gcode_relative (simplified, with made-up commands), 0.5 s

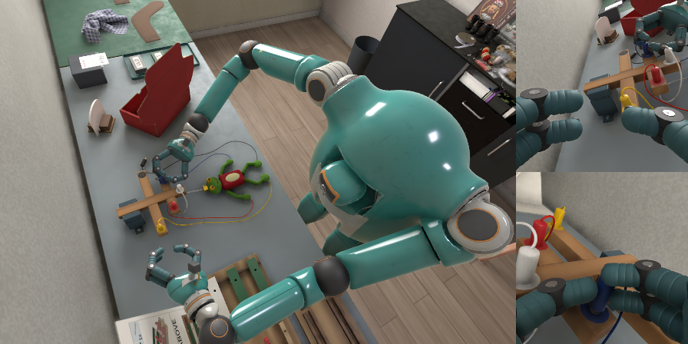R 509 -350 95, 81 58 -8, 55 -71 44, 5, tips 0 -12 130, 12 8 130, -12 13 133. L 585 -113 177, 6 -97 -23, -90 4 -43, 27, tips 0 22 129, 12 -21 130, -12 -21 130. Base. Camera 569 133 865, -36 -39 -84, -83 54 11

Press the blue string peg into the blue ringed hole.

T1 G91 G1 X-2.7 Y-0.6 Z-14.5 A0.0 B0.0 C0.0 S0.0
T1 M100 (thumb) 0.0 2.2 -0.5
T1 M100 (index) 0.0 -1.4 -0.5
T1 M100 (middle) 0.0 -1.4 0.1
T2 G91 G1 X0.0 Y0.0 Z0.0 A0.0 B0.0 C0.0 S26.4
